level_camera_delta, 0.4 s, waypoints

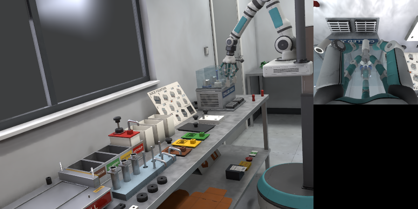R 516 339 2284, -16 98 10, -99 -16 -5, 58, tips 0 -41 147, 39 -12 147, 11 14 152, -31 43 147, -17 -7 152. Base. Camera 616, -3 21 98, 99 14 0

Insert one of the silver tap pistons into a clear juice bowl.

R500527500500500500485t500500500i500500500m492493496r499500500l509505496 B500500500
